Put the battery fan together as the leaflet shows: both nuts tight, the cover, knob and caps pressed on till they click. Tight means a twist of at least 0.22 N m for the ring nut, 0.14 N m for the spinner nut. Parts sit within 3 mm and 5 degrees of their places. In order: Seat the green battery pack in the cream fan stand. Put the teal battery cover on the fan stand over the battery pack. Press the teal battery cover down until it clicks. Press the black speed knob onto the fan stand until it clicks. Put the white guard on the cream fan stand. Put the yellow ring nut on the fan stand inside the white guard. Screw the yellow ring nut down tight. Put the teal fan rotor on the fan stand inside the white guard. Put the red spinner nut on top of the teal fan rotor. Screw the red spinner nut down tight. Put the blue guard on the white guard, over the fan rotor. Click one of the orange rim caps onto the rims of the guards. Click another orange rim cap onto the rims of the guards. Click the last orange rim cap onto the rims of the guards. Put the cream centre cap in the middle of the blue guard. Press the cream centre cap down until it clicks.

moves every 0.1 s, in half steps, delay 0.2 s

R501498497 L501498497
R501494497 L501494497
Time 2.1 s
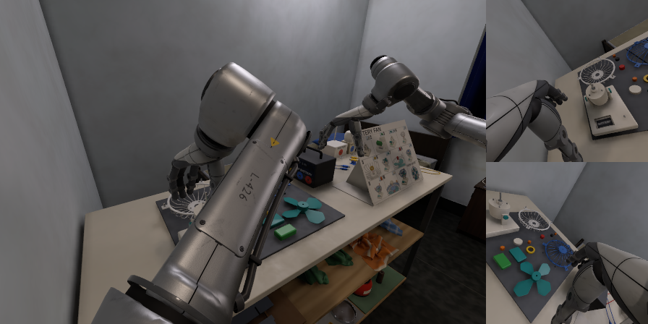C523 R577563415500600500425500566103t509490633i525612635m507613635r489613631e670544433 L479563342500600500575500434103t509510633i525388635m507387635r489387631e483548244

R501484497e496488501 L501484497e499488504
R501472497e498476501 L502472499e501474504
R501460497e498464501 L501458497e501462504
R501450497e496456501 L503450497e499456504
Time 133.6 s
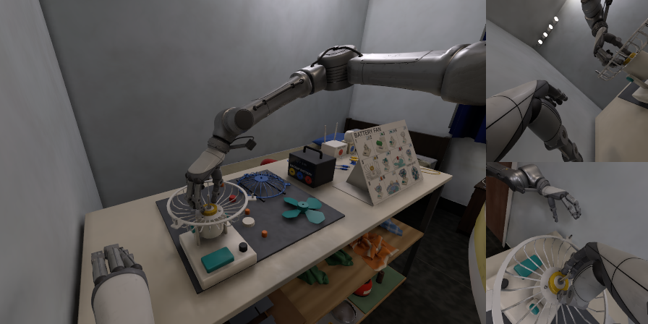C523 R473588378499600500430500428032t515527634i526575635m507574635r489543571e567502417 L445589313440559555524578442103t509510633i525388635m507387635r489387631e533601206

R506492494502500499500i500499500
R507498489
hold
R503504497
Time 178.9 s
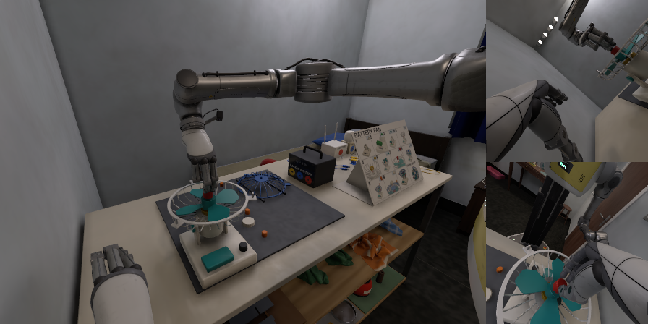C523 R474574377499600499541499409013t516536634i525566635m507565635r489544572e547511404 L445589313440559555524578442103t509510633i525388635m507387635r489387631e533601206

hold
hold
R503508501
R502518499502506499500
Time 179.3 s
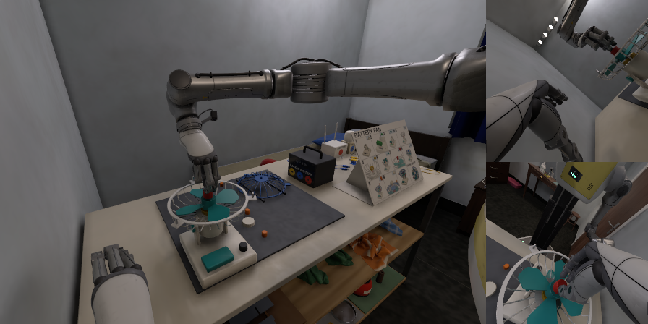C523 R475574377500600499548499412013t516536634i525566635m507565635r489544572e544511401 L445589313440559555524578442103t509510633i525388635m507387635r489387631e533601206

R503522501503532501500
R501524502501564502500e549508542
R501524504500590500500m500502502e569502556
R502524506499604498500m500503503e588496562
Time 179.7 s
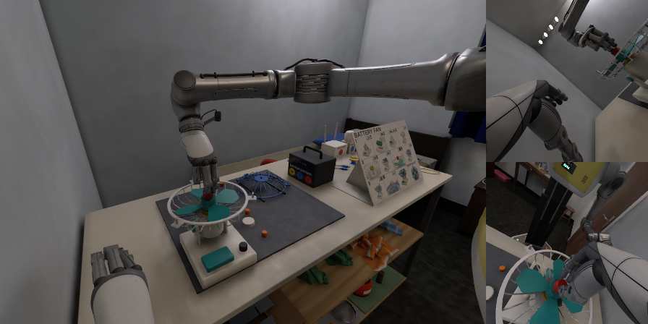C523 R475574376499600501534501406013t516536634i525566635m507564633r489544572e546512403 L445589312440559555524578442103t509510633i525388635m507387635r489387631e533601206

R504524505497610499500e593486560
R504524505498610501500m501503504e583472549
R504524505498596501500e557448529
R504524505497580499500t500499501m501504505e532440512
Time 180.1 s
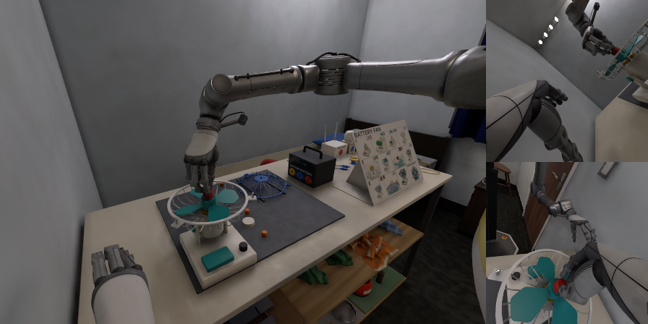C523 R474574377500600502460501408011t516537634i525566636m507564633r489544572e562508415 L445589312440559555524578442103t509510633i525388635m507387635r489387631e533601206

R504524505497570499500i501499500m500505505e518452504
R506524504497568499500m500506505e522494509
R508524504497568499500e527546516
R510524503497570499500m500508505
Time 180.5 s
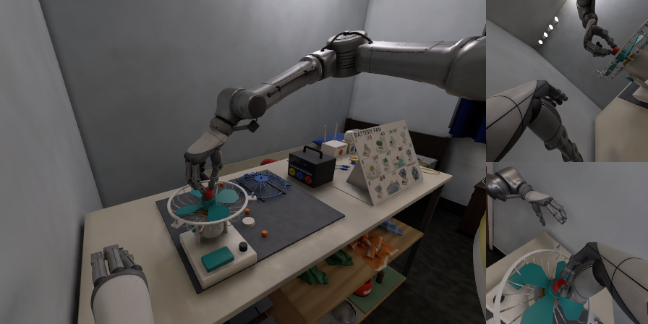C523 R474574377500600502417501445011t516536634i526565636m507562634r489544572e571494418 L445589312440559555524578442103t509510633i525388635m507387635r489387631e533601206

R510526503497580499500i499500500m500509505
R507526502499598498500t500498501
R507524502499610498500m500510506e462566484
R505524502498614501500e441550472
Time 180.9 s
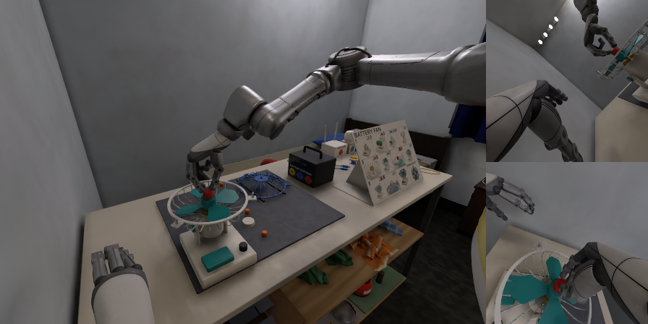C523 R474574377500600501400500497010t516537634i526565636m507563634r489544572e575503421 L445589313440559555524578442103t509510633i525388635m507387635r489387631e533601206

R505524502497614499500t499497501m500510506
R505526502497612499500t499497500m500512506
R507526502499602498500e422538447
R506524500499586498500t500497500m501514506e435514453
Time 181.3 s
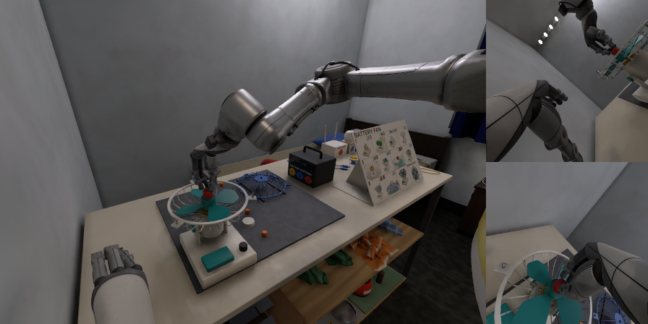C523 R474574377499600500437499578010t516537635i525565636m506562634r489544572e560514413 L445589312440559555524578442103t509510633i525388635m507387635r489387631e532602206

R506518500499558498500m501515506e449480465
R506506500499528498500e472468482
R506498500499492498500m501515507
R505496502499456498500m501515506
